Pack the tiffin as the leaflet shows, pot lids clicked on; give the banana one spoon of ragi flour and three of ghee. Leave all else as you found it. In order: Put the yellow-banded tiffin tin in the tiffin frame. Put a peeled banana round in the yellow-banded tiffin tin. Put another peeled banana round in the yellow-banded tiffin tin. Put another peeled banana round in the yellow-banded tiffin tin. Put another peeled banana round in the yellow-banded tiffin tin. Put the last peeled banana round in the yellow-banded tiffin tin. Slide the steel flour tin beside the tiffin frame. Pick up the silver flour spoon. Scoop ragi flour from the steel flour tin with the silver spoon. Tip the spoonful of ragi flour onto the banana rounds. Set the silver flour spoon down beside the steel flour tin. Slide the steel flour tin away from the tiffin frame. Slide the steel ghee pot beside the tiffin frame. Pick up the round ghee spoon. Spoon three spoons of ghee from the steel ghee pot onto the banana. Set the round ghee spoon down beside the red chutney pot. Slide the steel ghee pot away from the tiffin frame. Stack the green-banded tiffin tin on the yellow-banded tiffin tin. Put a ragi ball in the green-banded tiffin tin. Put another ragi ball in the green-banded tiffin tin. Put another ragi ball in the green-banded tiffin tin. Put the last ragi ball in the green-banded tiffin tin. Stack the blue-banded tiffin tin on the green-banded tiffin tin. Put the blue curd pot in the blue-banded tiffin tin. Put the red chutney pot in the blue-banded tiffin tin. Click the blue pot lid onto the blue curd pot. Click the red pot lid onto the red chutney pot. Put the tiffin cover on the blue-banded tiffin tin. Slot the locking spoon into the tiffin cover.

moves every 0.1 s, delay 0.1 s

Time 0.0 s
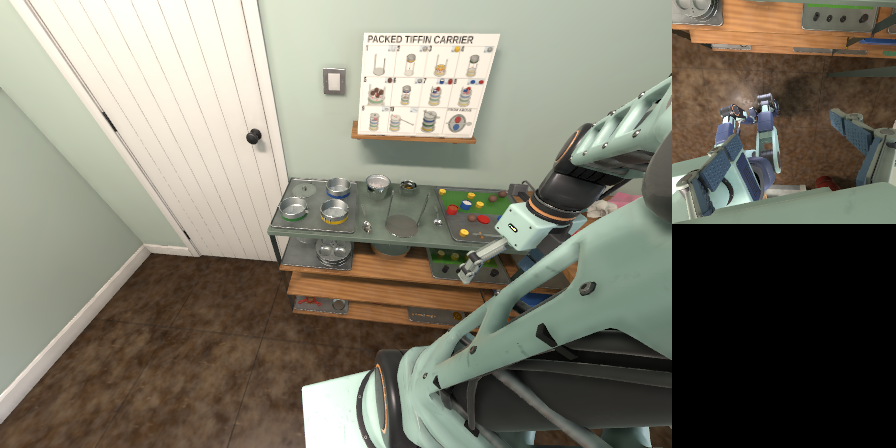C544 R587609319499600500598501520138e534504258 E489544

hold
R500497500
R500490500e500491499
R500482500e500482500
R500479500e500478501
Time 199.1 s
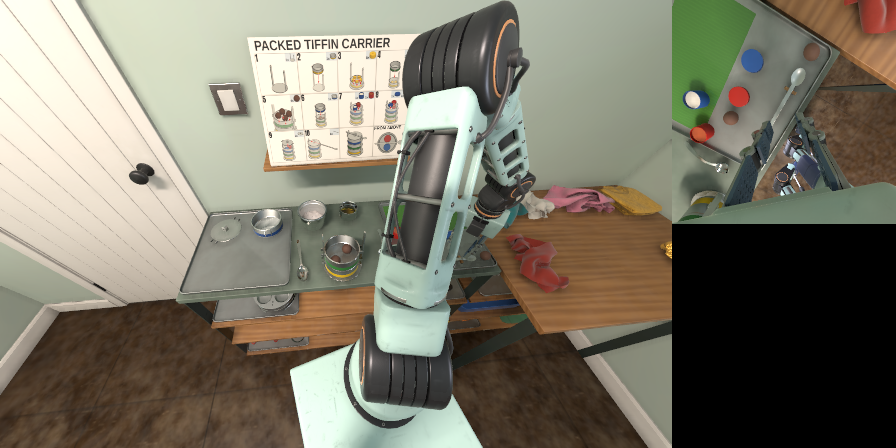C548 R602647354506599508577500436042e534520321 E480548

R554506511505500496500
R551506511504500496500
R547506511504500497500
R534507508503500497500
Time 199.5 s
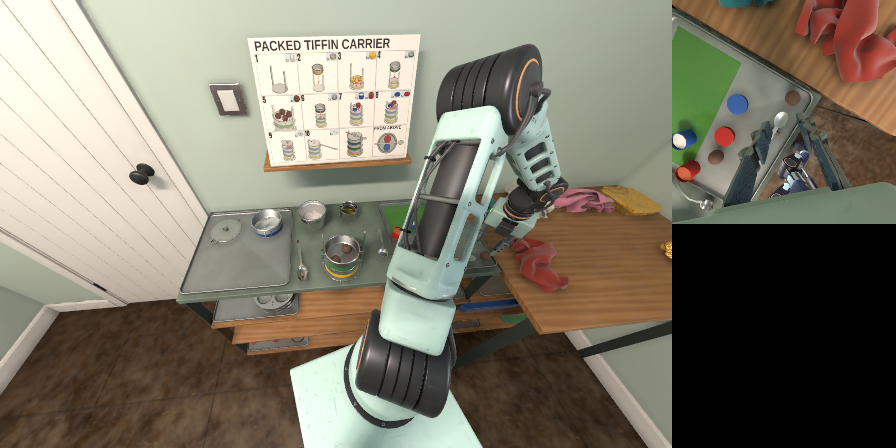C548 R625650359511598513577500436045e549529327 E480548

R520508504502500498500
R508506503
R502502501501500499500
hold
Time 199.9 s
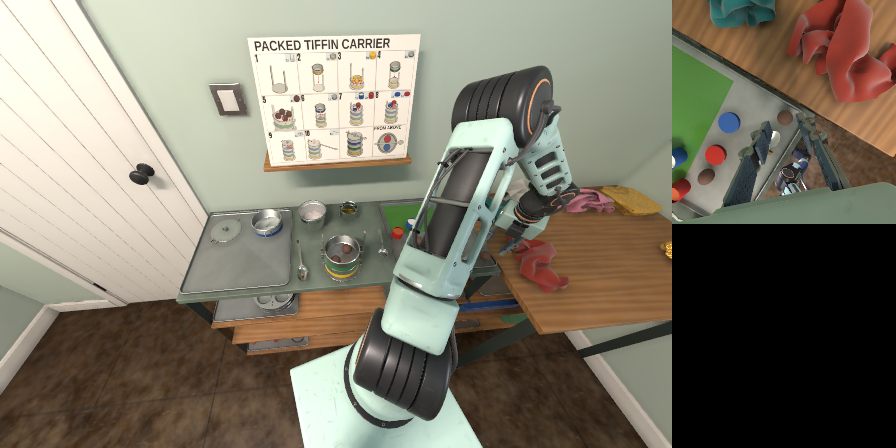C548 R633653361513598516577500436045e556534329 E480548

hold
R500500501
hold
hold
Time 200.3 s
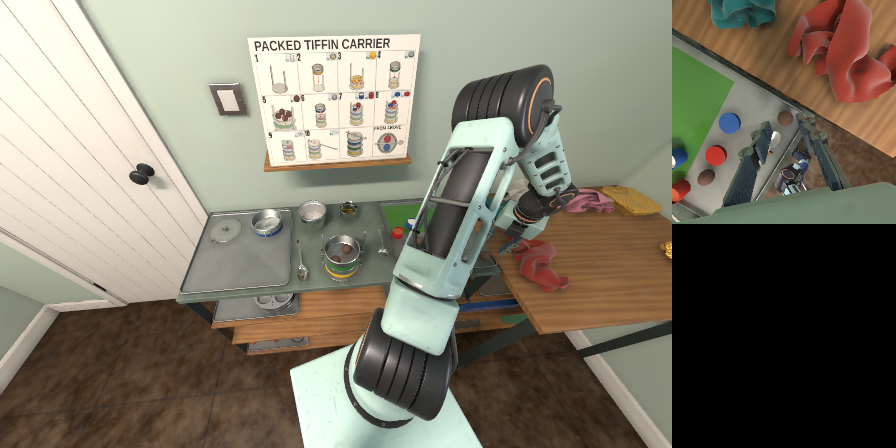C548 R633653361513598516577500436045e556534328 E480548

hold
hold
hold
R500508500
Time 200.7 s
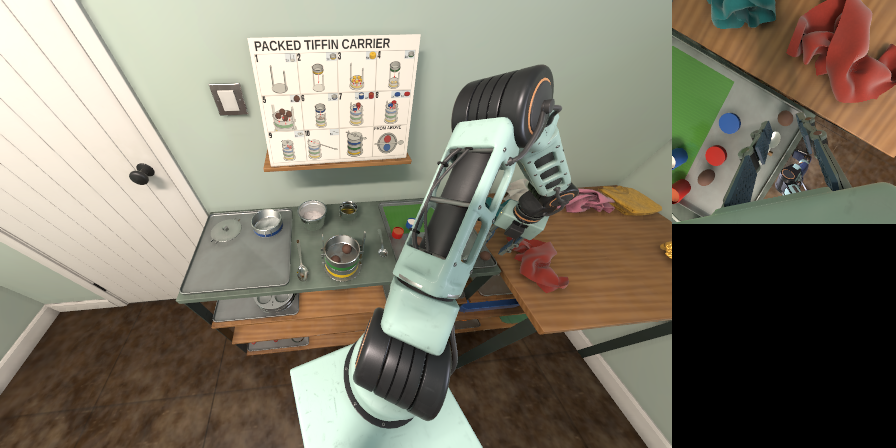C548 R633653361513598516577500436045e556534329 E480548

R500517501
R501524501
R501527500
R500523500
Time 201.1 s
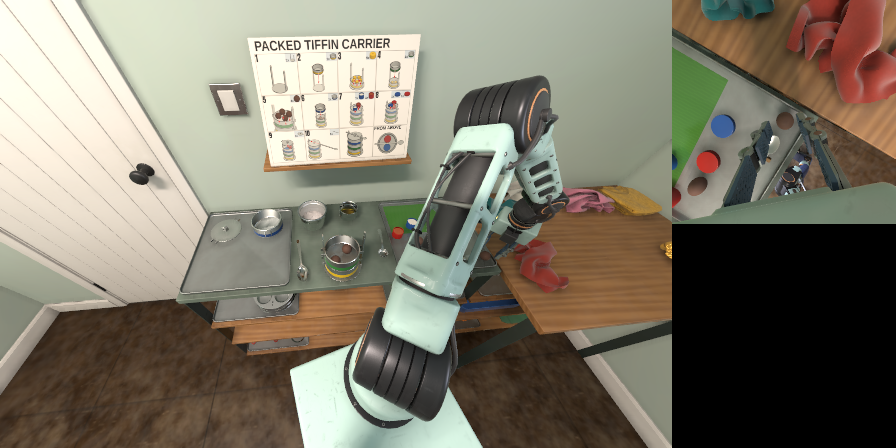C548 R634661361513598516577500436045e558537330 E480548

R500516500
R500507500
hold
hold
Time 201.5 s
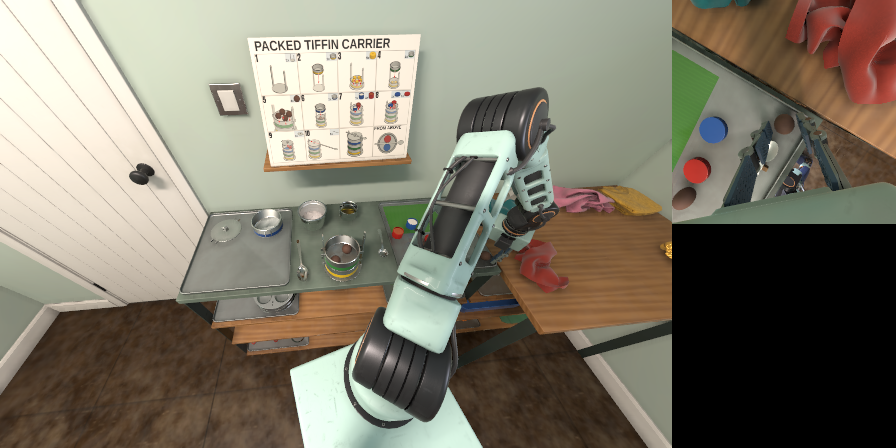C548 R634666361513598516577500436045e561540331 E480548

R500500500500500500485
hold
hold
hold
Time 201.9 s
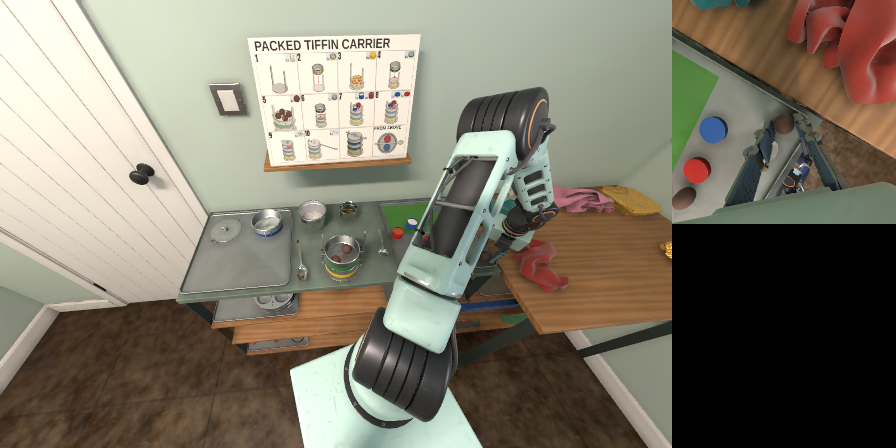C548 R634666361513598516577500436032e561540331 E480548

R499499500
R496491500500499500500
R490482501500497500496e487488497
R474482503500492500500e481481494
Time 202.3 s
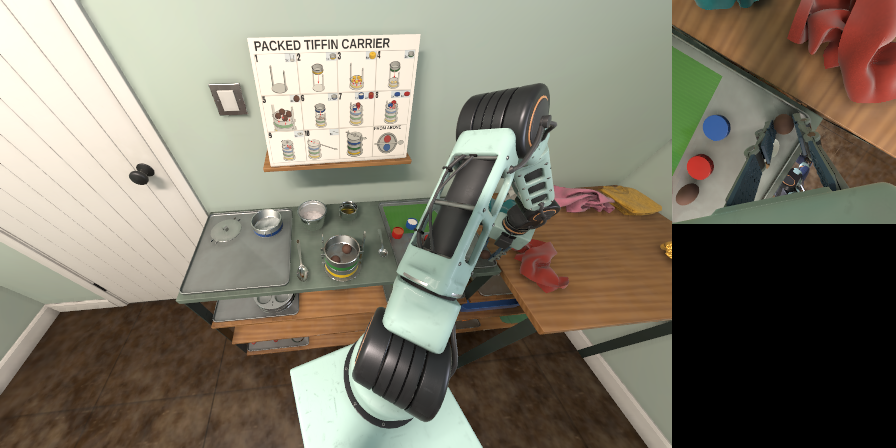C548 R632664361513598516577500437032e560539331 E480548

R458487505500487500500e477477490
R451489506500485500500
R451489506500485501500
R450489506499485501500
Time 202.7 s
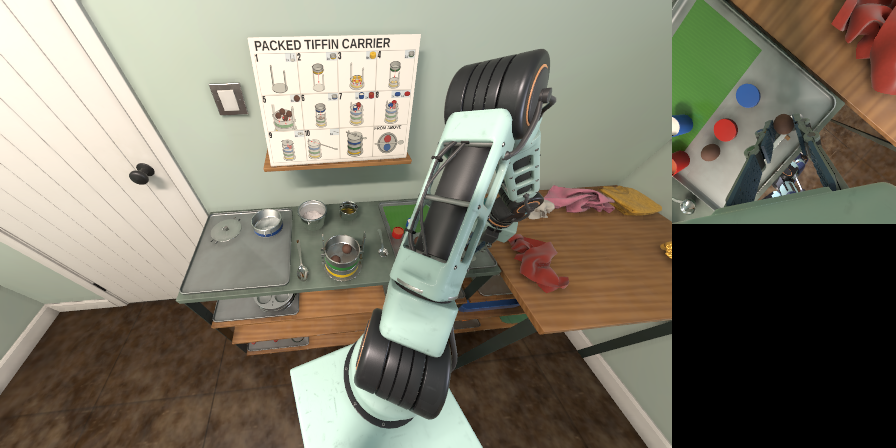C548 R614658363510598519588500453032e551530327 E480548

R450489506499485501500
R450489507500485500500
R451490506500485500500
R450490506499485501500
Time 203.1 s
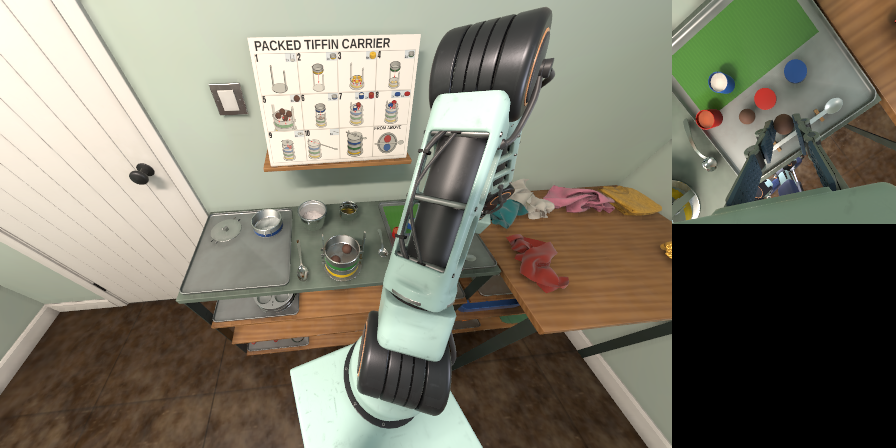C548 R593653366506598521596499474032e541521320 E480548

R450489506499484501500
R451489506500485501500
R450489506500485501500
R450489506500485500500
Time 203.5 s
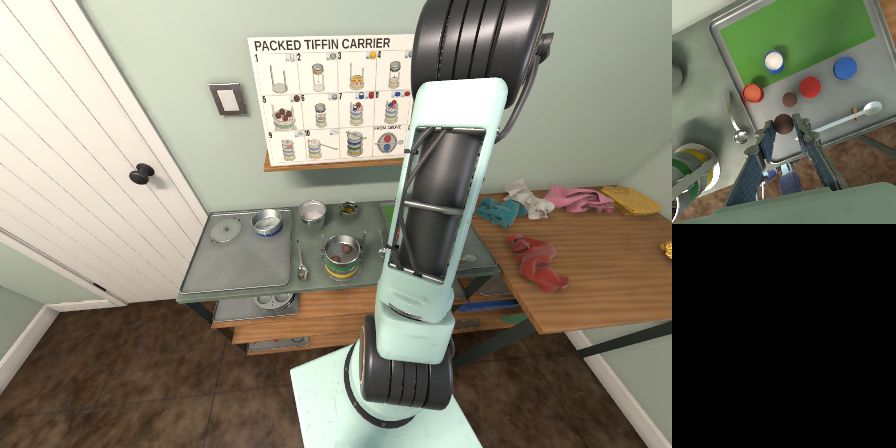C548 R571648369501598521600500496032e532515313 E480548

R450489506500485500500
R451490505500485501500e482493488
R451489506499485501500e483494488
R450489506499485501500e487495488
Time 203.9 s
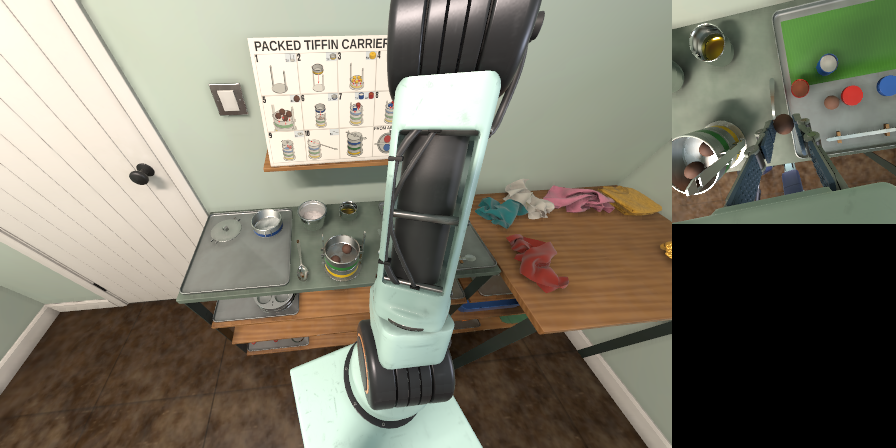C548 R549644371496598521598500520032e524511306 E480548

R450489506500485500500
R450490505500485500500
R450490505500485501500
R451490504500484501500
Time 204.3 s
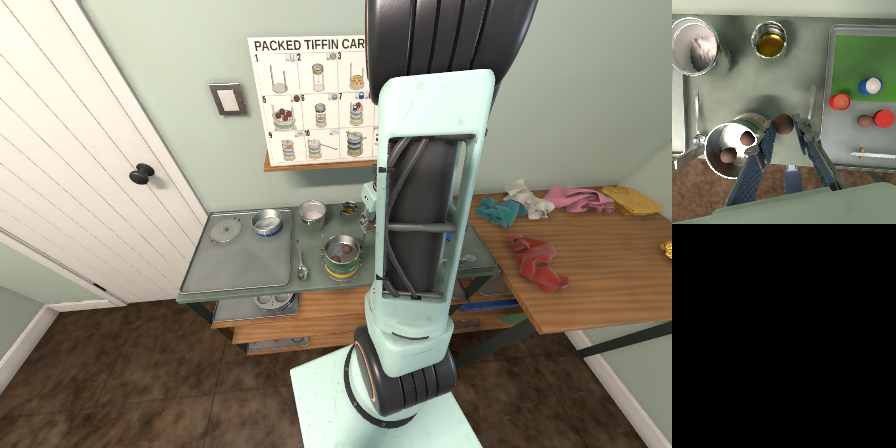C548 R528639374492598519591499541032e518509301 E480548

R450490502500483501500
R453492496500483501500
R460496489500483501500
R474502476500484501500
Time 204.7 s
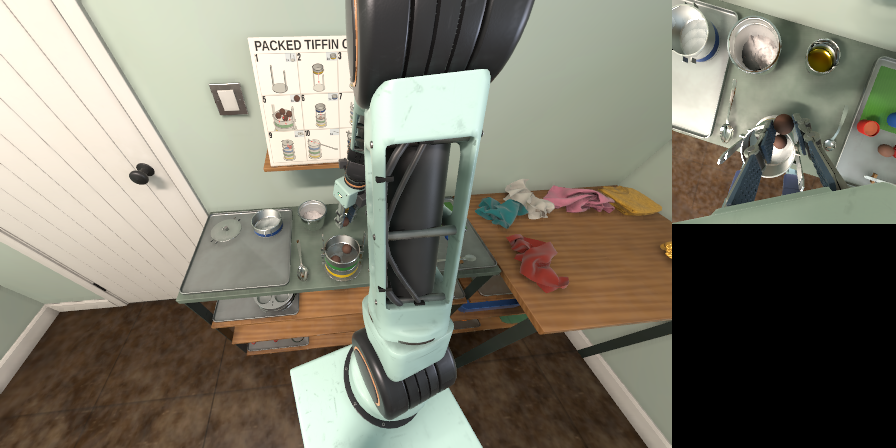C548 R507635373487598516578500563032e514508298 E480548

R489508467500486500500
R498511472500491501500
R501511484500495501500
R501508493
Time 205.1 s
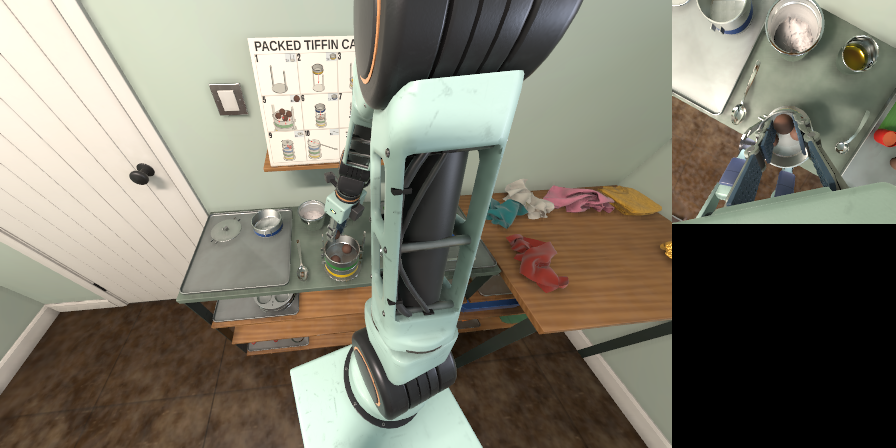C548 R502639362484598514565500576032e516506293 E480548

hold
hold
hold
hold
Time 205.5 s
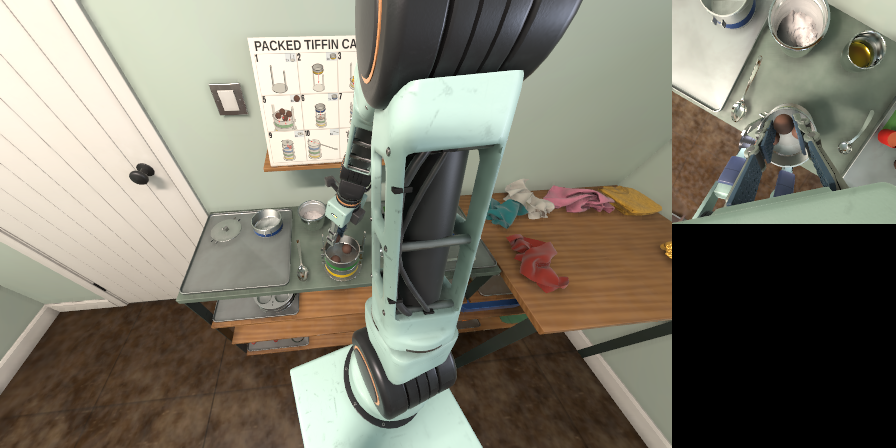C548 R502640361484598514564500577032e516506293 E480548

hold
hold
hold
hold
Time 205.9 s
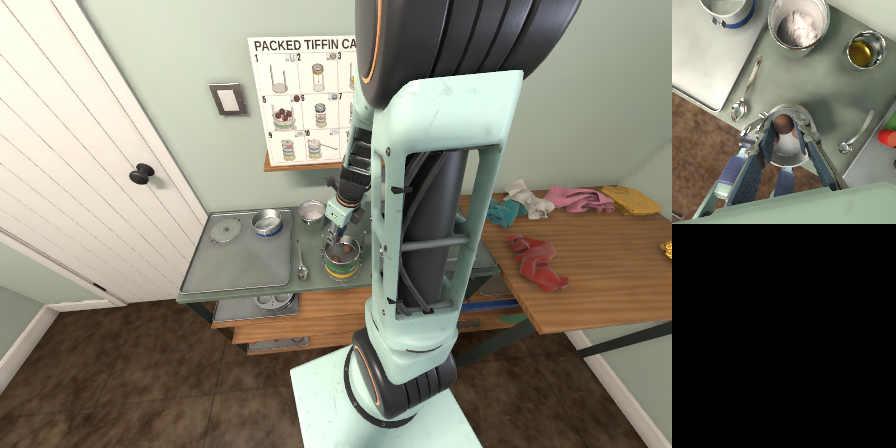C548 R502640361484598514564500576032e516506294 E480548

hold
hold
hold
hold
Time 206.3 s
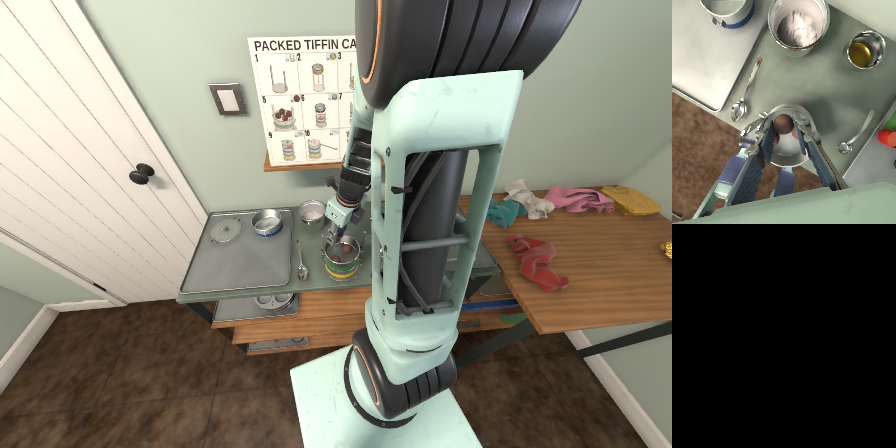C548 R502640361484598514564500576032e516506294 E480548

hold
hold
hold
hold
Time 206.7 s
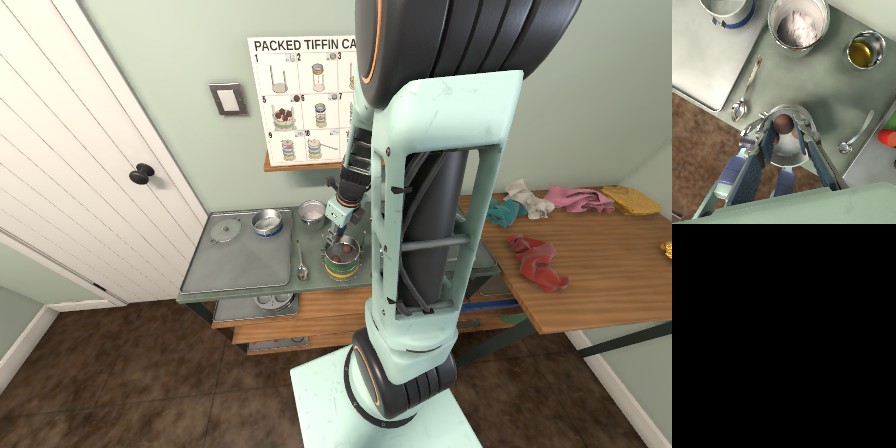C548 R502640361484598514564500576032e516506294 E480548

hold
hold
hold
hold
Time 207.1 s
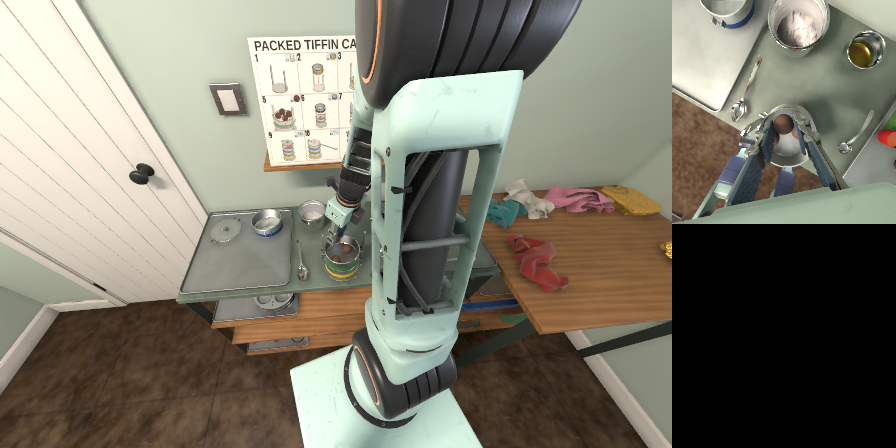C548 R502640361484598514564500576032e516506294 E480548

hold
hold
hold
hold
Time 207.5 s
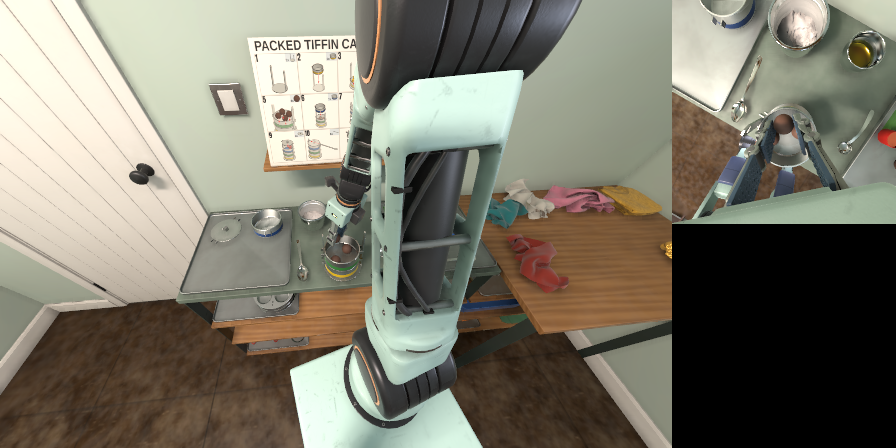C548 R502640361484598514564500576032e516506294 E480548

hold
hold
R500509499
R499518498
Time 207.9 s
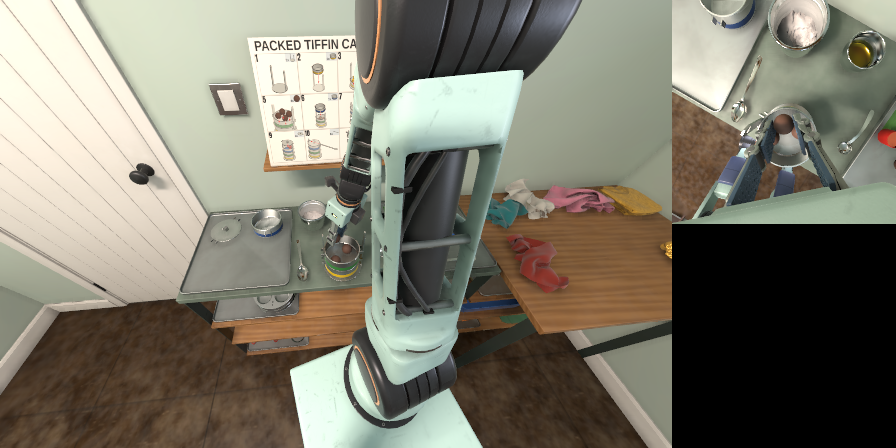C548 R502641361484598514564500576032e516506294 E480548

R499524499
R500525500
R500521500
R500515500500500500515
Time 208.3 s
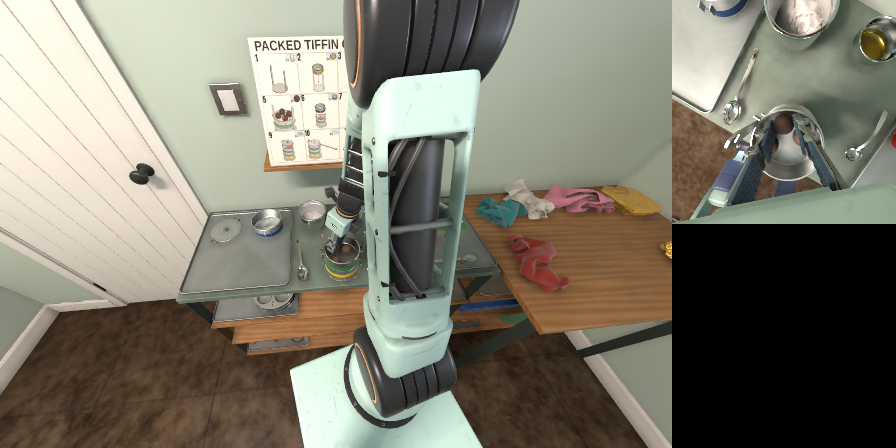C548 R502651360484598513564500576032e514509301 E480548

R500507500500500500506
hold
R500500500
R500498500
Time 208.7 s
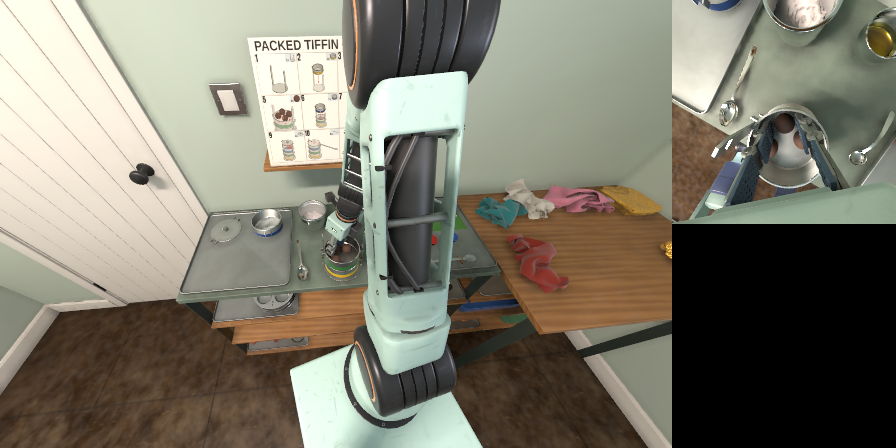C548 R502654360484598513565500576038e514511305 E480548

R500490500
R500479501
R500468506500499499500
R501464514499497498503
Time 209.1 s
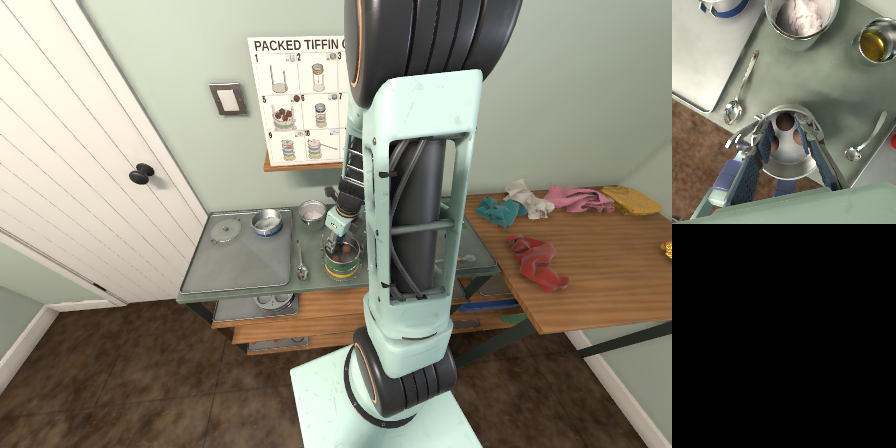C548 R502645361484598513564500577038e515508299 E480548

R510472529498494496500
R523488536496491494504
R537500532496489493500e495512529
R548505521497489492500
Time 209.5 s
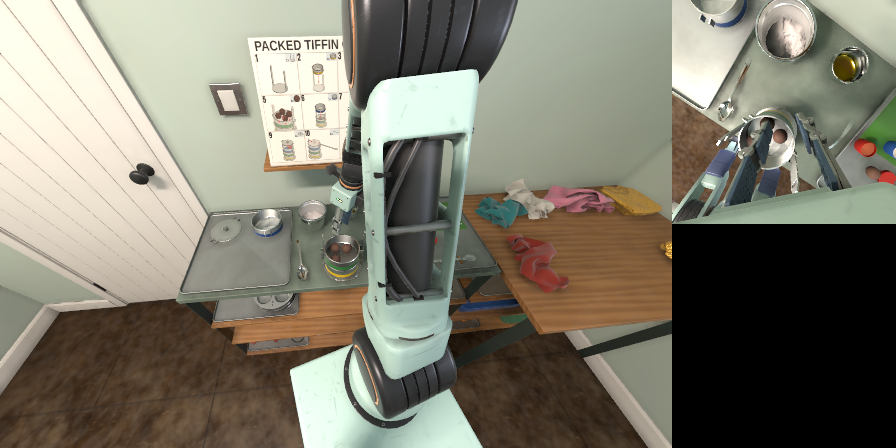C548 R508638373489599508556500583044e514509301 E480548

R553508511498489492500
R555510506498490493503
R554510503498490493500
R553510502498490492500
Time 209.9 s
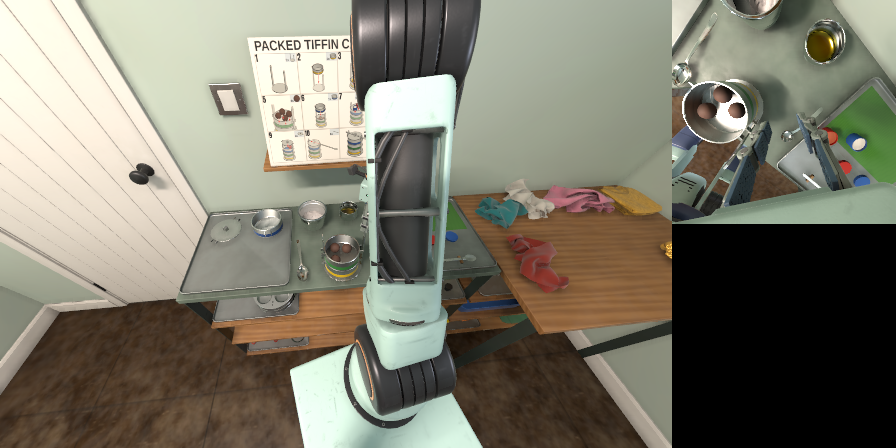C548 R531642377499600502542498591047e516513311 E480548

R553511502498490492500
R552511502497491493503
R553511502497491493500
R552511502498490493500e510511516
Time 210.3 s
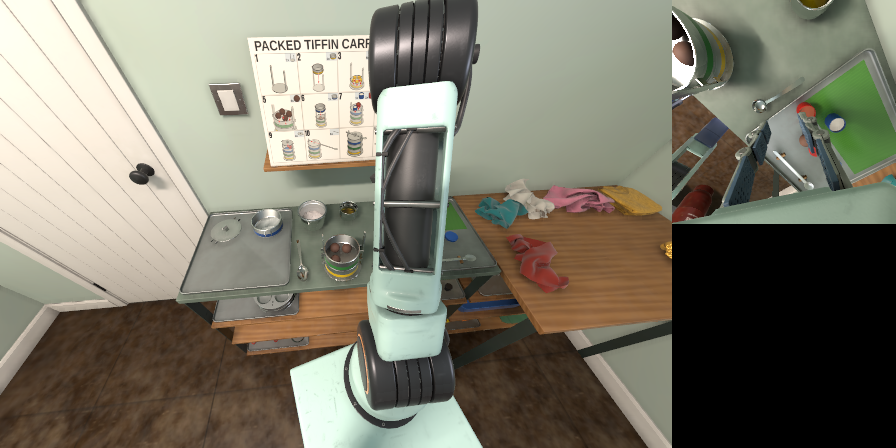C548 R555646378509600498527499596050e521518318 E480548

R550510501498490493500
R546509501498492493500
R533510501499495495500
R518511501500497497500
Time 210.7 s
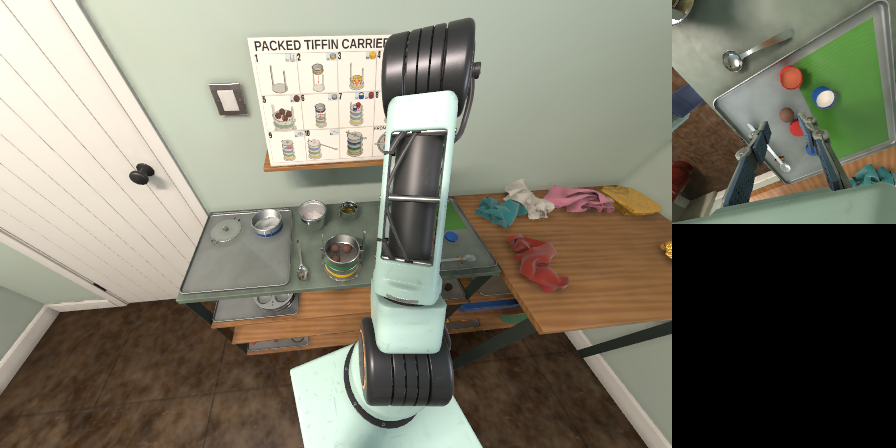C548 R575651378519598497514500599050e527523325 E480548

R507507500
hold
hold
hold
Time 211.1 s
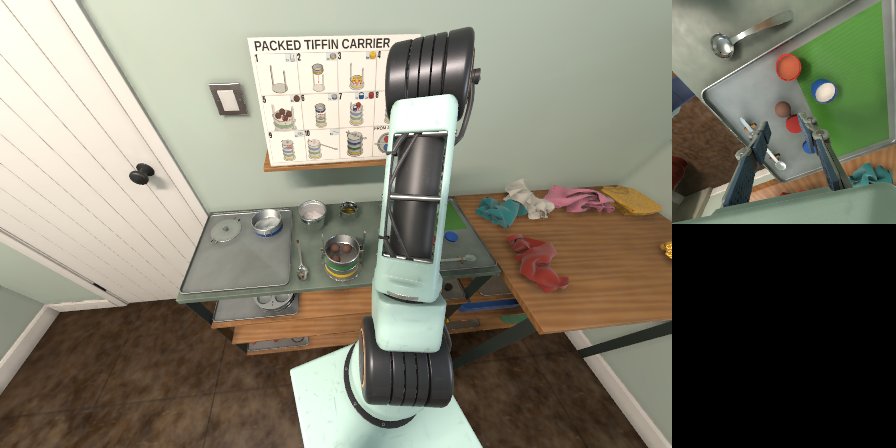C548 R579653379520598497512500599050e529525328 E480548

hold
hold
hold
hold
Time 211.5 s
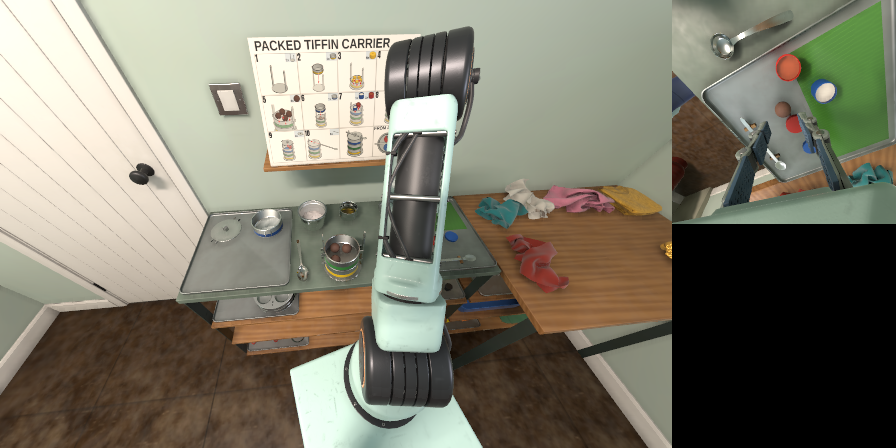C548 R578653378520598498512500599050e529525327 E480548

hold
hold
hold
hold
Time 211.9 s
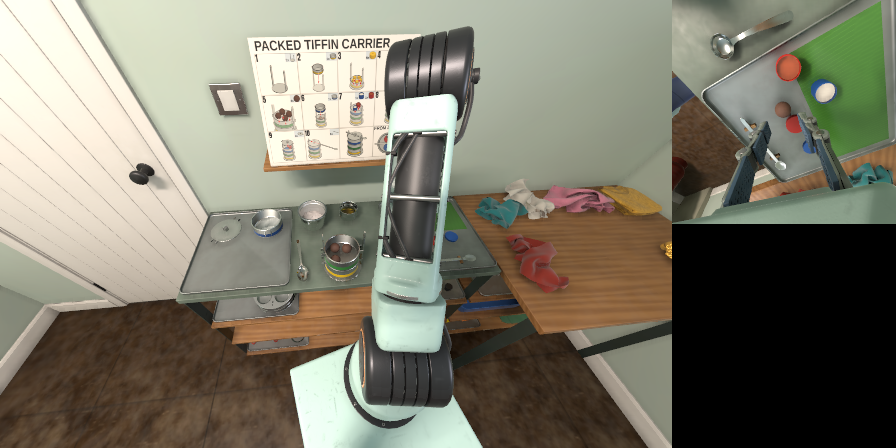C548 R578653378520598498512500599050e529525327 E480548

hold
hold
hold
hold
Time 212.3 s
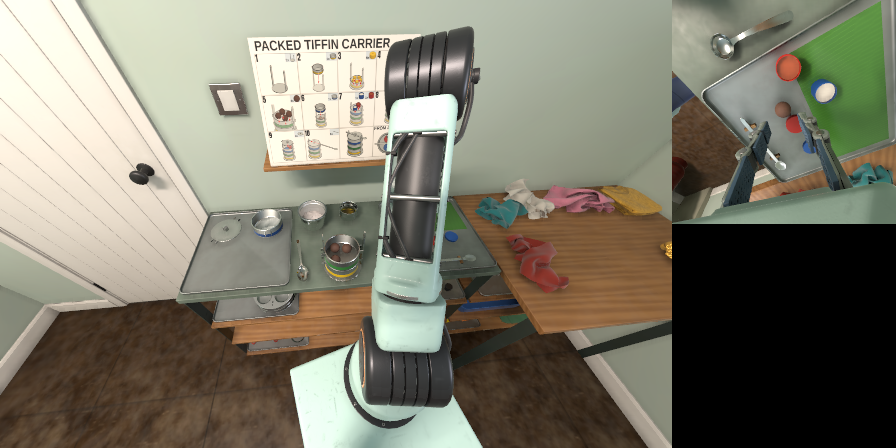C548 R578653378520598498512500599050e529525327 E480548

hold
hold
hold
hold
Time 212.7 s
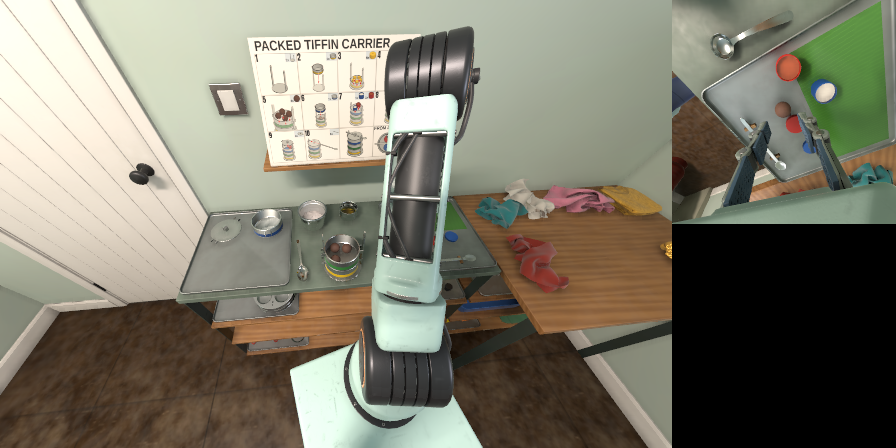C548 R578653378520598498512500599050e529525327 E480548

hold
hold
hold
hold
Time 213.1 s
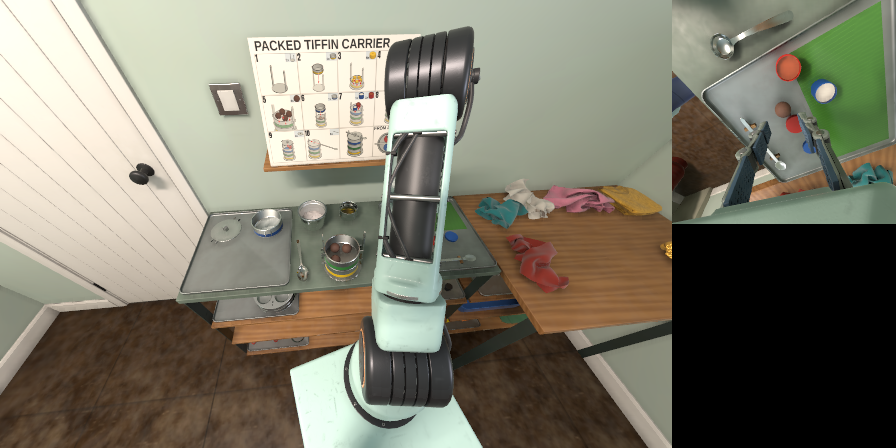C548 R578653378520598498512500599050e529525327 E480548

hold
hold
hold
hold
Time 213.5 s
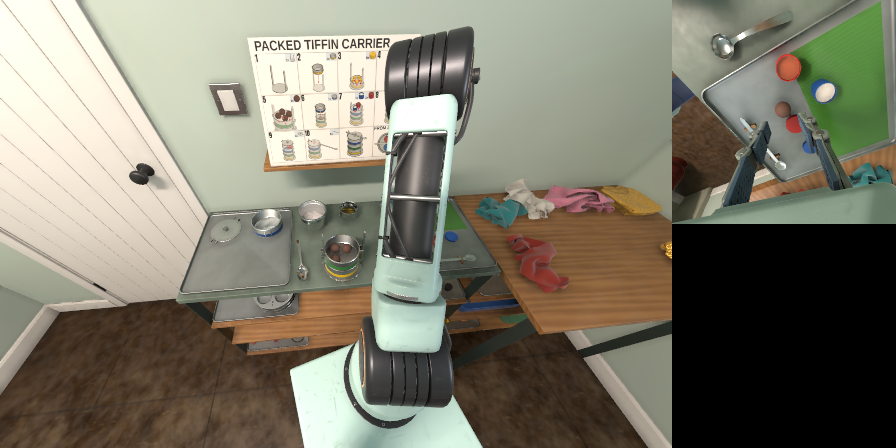C548 R578653378520598498512500599050e529525327 E480548

hold
hold
hold
hold
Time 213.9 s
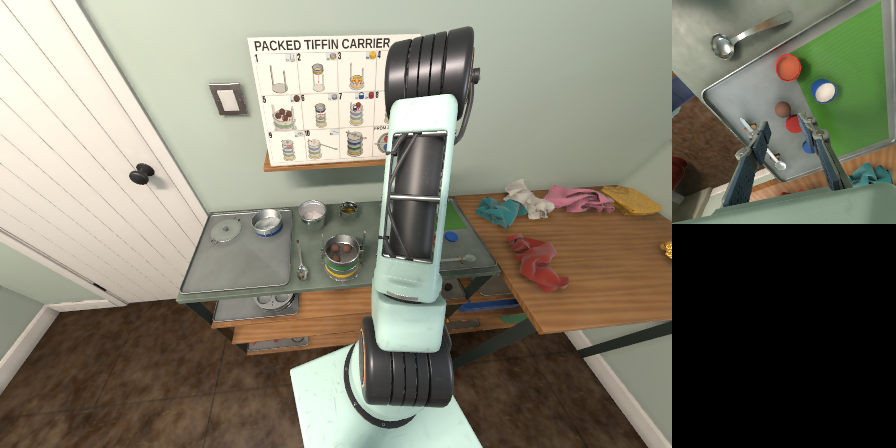C548 R578653378520598498512500599050e529525327 E480548

R501508501
R501517501
R501525501
R500527501
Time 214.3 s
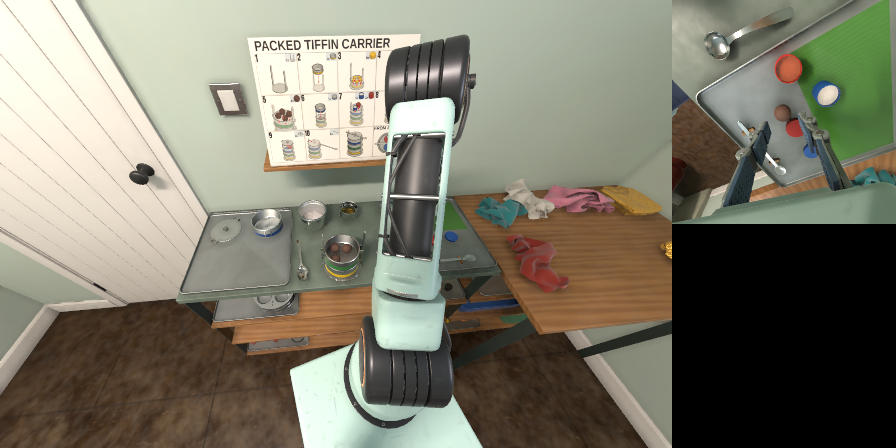C548 R579659379520598497512500599050e530528331 E480548

R500523501
R500516501
R500507500
hold
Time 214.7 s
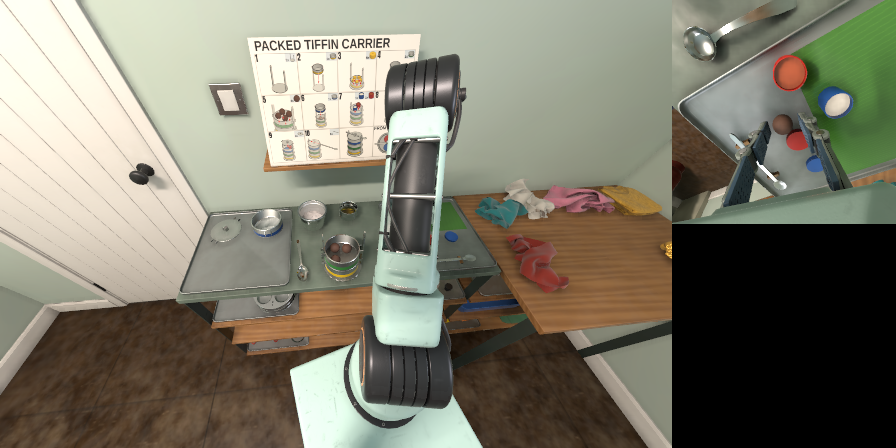C548 R579667379520598497512500599050e531532335 E480548

R500500500
R500500500500499500480
hold
hold
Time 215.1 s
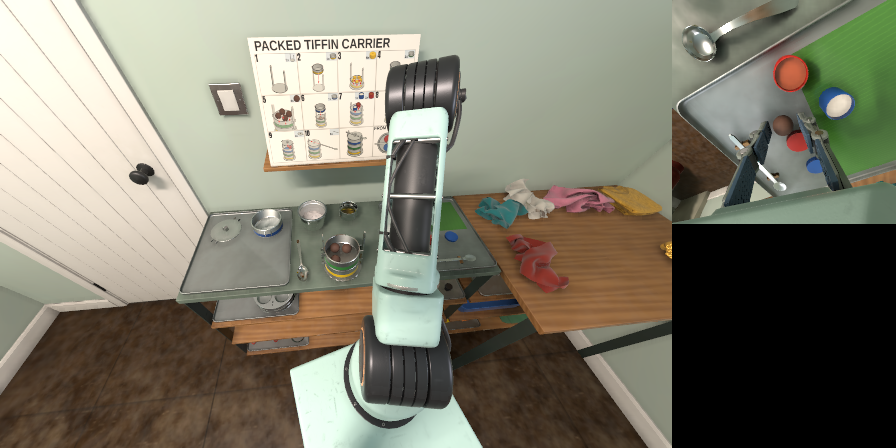C548 R579667379521598498512500599043e531532335 E480548

hold
R500498500
R497490498500501500500
R492481494500502500496
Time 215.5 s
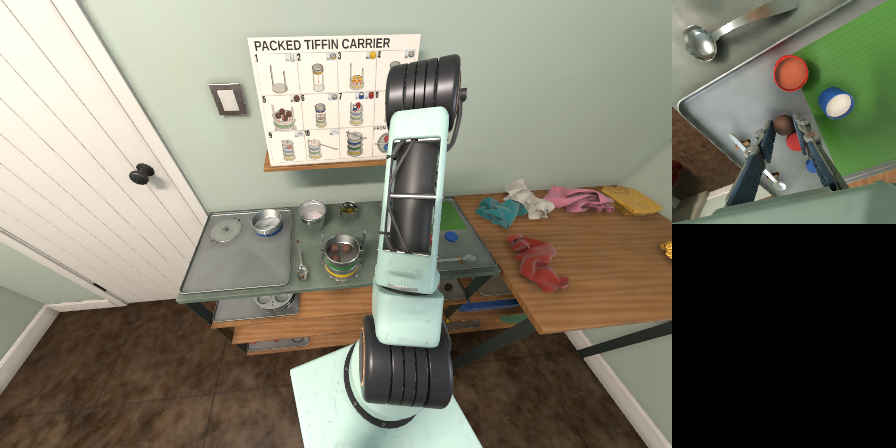C548 R579666379520598497512500599032e531532335 E480548

R479479485500505500500
R467482477500507500500
R462483474499508499500e470481478
R461483472499508500500e471482476
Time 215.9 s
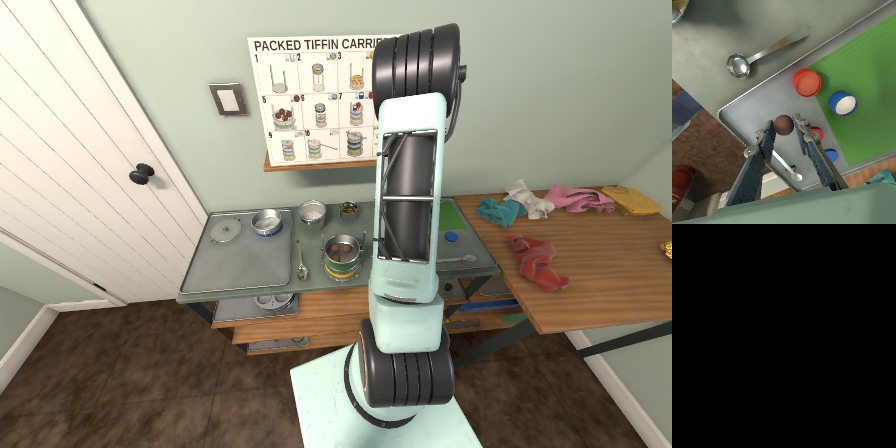C548 R568658372520598497520499598032e524524327 E480548

R461484473499509500500
R461484473499509500500
R461483473499508500500
R460483472499508500500
